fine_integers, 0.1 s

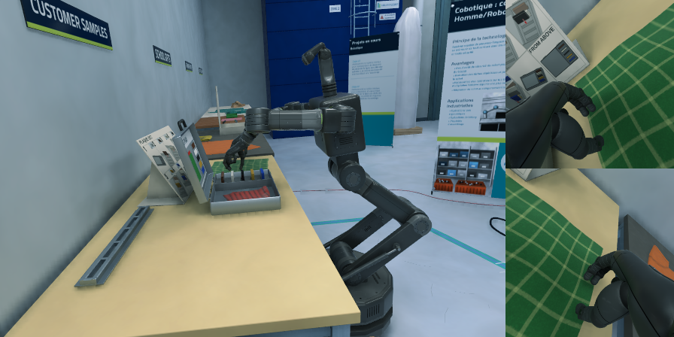R 492 -344 836, 1 0 -100, 100 -5 1, 39, tips 15 20 124, 24 74 125, 6 74 125, -10 40 67, -21 39 60. L 505 -74 836, 2 0 -100, -100 5 -2, 40, tips 15 -19 124, 23 -74 125, 7 -74 125, -10 -40 66, -22 -39 60. Base. Camera 394 1469 1245, 2 -96 -26, -100 0 -7
49214,-34410,83614,22692,21563,115,3944,1518,1990,12425,2353,7420,12530,645,7447,12525,-981,4011,6658,-2149,3891,6012,50511,-7385,83614,-21616,22630,-173,3995,1481,-1925,12445,2341,-7424,12525,653,-7416,12535,-998,-4010,6626,-2153,-3929,5978,0,0,0

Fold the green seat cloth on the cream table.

49164,-34363,81566,22684,21533,154,3964,1530,1958,12430,2350,7414,12533,644,7449,12529,-983,4017,6670,-2129,3890,6017,50532,-7406,81492,-21618,22625,-193,3986,1533,-1885,12493,2339,-7392,12591,649,-7393,12484,-1001,-4012,6681,-2133,-3938,5982,-3,25,0
